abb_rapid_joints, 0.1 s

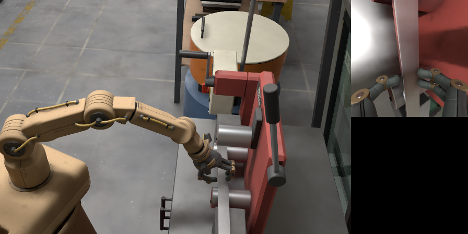R joints 61 60 58 -13 34 1, 315 -473 979, 23 -49 -84, 31 -78 54, 25, tips 0 -21 107, 10 19 110, -10 19 110. Torso joints 514. Camera -421 -660 1891, 67 31 -67, 45 -89 3
MoveAbsJ [60.8,60.3,57.5,-12.8,34.2,1.2], vmax, fine, tool0;
g_MoveTo 25.2;
Set_thumb [0.0,-21.0,107.1];
Set_index [9.7,18.7,109.9];
Set_middle [-9.7,18.5,110.1];
Set_torso [514.3];

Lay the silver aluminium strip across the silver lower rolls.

MoveAbsJ [60.8,59.4,59.2,-12.5,33.2,1.5], vmax, fine, tool0;
g_MoveTo 36.6;
Set_thumb [0.0,-28.0,108.0];
Set_index [9.7,26.3,109.9];
Set_middle [-9.7,26.2,110.1];
